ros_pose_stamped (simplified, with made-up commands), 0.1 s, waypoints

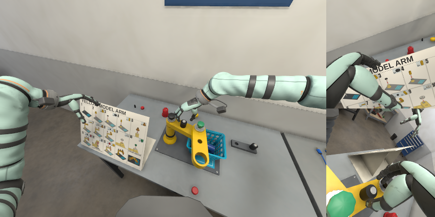R 443 -89 246, -2 2 -100, -1 100 2, 45, tips 12 11 104, 20 68 105, 5 68 105. L 419 309 309, -3 -42 -91, -100 9 0, 81, tips 13 10 103, 18 -89 104, 3 -90 105. Base. Head 2 40. Camera 116 3 631, 72 2 -70, 3 -100 0
right_pose: {position: {x: 0.4432, y: -0.0892, z: 0.2462}, orientation: {x: 0.004, y: -1.000, z: -0.011, w: 0.008}}
right_gripper: {position: 0.0449}
right_thumb: {thumb_x: 0.0123, thumb_y: 0.0105, thumb_z: 0.1042}
right_index: {index_x: 0.0198, index_y: 0.0677, index_z: 0.1049}
right_middle: {middle_x: 0.0049, middle_y: 0.0684, middle_z: 0.1055}
left_pose: {position: {x: 0.4192, y: 0.3089, z: 0.3091}, orientation: {x: 0.659, y: -0.720, z: 0.146, w: 0.158}}
left_gripper: {position: 0.0806}
left_thumb: {thumb_x: 0.0127, thumb_y: 0.0104, thumb_z: 0.1033}
left_index: {index_x: 0.0178, index_y: -0.0890, index_z: 0.1043}
left_middle: {middle_x: 0.0034, middle_y: -0.0895, middle_z: 0.1052}
base: {forward: 0.0000, left: 0.0000, turn_left: 0.000}
head: {pan: 0.027, tilt: 0.699}

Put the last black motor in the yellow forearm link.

right_pose: {position: {x: 0.4442, y: -0.0956, z: 0.2722}, orientation: {x: 0.005, y: -1.000, z: -0.011, w: 0.008}}
right_gripper: {position: 0.0461}
right_thumb: {thumb_x: 0.0124, thumb_y: 0.0096, thumb_z: 0.1042}
right_index: {index_x: 0.0198, index_y: 0.0683, index_z: 0.1049}
right_middle: {middle_x: 0.0049, middle_y: 0.0690, middle_z: 0.1054}
left_pose: {position: {x: 0.4189, y: 0.3082, z: 0.3094}, orientation: {x: 0.659, y: -0.721, z: 0.146, w: 0.156}}
base: {forward: -0.0002, left: -0.0003, turn_left: -0.001}
